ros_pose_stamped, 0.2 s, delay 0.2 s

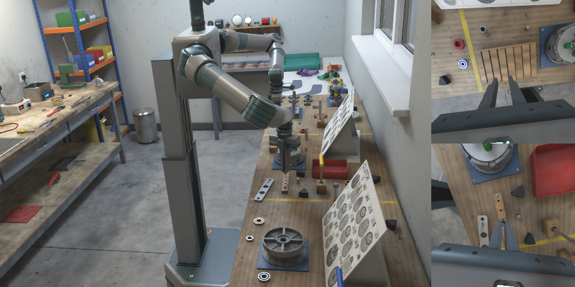R 440 -213 76, 0 0 -100, 93 -36 0, 9. L 378 243 129, 0 0 -100, 1 -100 0, 29. Base. Camera 543 -1889 953, -22 89 -40, 98 20 -10
right_pose: {position: {x: 0.4400, y: -0.2131, z: 0.0763}, orientation: {x: -0.825, y: -0.566, z: 0.000, w: 0.001}}
right_gripper: {position: 0.0088}
left_pose: {position: {x: 0.3783, y: 0.2426, z: 0.1292}, orientation: {x: -1.000, y: -0.004, z: 0.000, w: 0.000}}
left_gripper: {position: 0.0295}
base: {forward: 0.0000, left: 0.0000, turn_left: 0.000}

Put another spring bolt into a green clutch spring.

right_pose: {position: {x: 0.4404, y: -0.2017, z: 0.1472}, orientation: {x: -0.588, y: -0.809, z: -0.001, w: 0.002}}
right_gripper: {position: 0.0000}
left_pose: {position: {x: 0.3782, y: 0.2428, z: 0.1292}, orientation: {x: -1.000, y: -0.004, z: 0.000, w: 0.000}}
